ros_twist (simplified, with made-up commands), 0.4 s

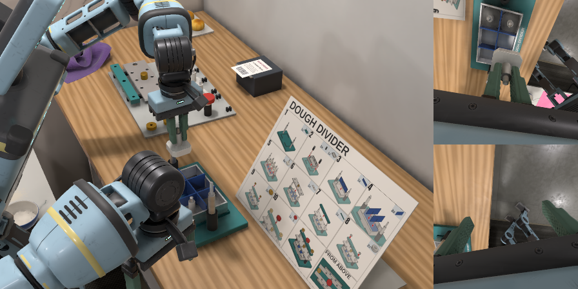R 468 -363 1058, 0 0 -100, -64 -77 0, 110. L 463 34 1051, 0 0 -100, -87 -50 0, 15. Base. Camera 577 -953 1789, -2 79 -61, 100 2 -1

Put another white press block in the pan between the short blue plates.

right_twist: {linear: {x: 0.000, y: 0.000, z: 0.000}, angular: {x: 0.00, y: 0.00, z: 0.00}}
right_gripper: {position: 0.110}
left_twist: {linear: {x: 0.001, y: -0.004, z: -0.210}, angular: {x: -0.01, y: 0.00, z: 0.02}}
left_gripper: {position: 0.000}
cmd_vel: {linear: {x: 0.000, y: 0.000}, angular: {z: 0.000}}
